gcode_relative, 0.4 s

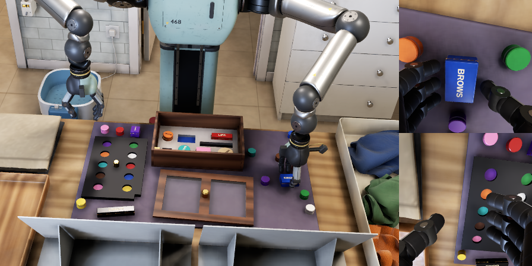R 414 -332 177, 1 1 -100, -17 98 1, 50, tips 0 -35 145, 23 33 146, 0 33 146, -23 33 146. L 536 328 43, -1 0 -100, 100 7 -1, 47, tips 0 27 145, 23 -37 147, 0 -37 147, -23 -37 147. Base. Camera 1822 -46 1314, -76 4 -65, 1 100 6

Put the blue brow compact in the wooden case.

T1 G91 G1 X0.0 Y0.0 Z0.0 A0.0 B0.0 C0.0 S49.8
T2 G91 G1 X0.7 Y-0.5 Z-6.5 A0.0 B0.0 C0.0 S43.3
T2 M100 (thumb) 0.0 -4.3 0.0
T2 M100 (index) 0.0 3.7 0.0
T2 M100 (middle) 0.0 3.2 0.0
T2 M100 (ring) 0.0 2.9 0.0
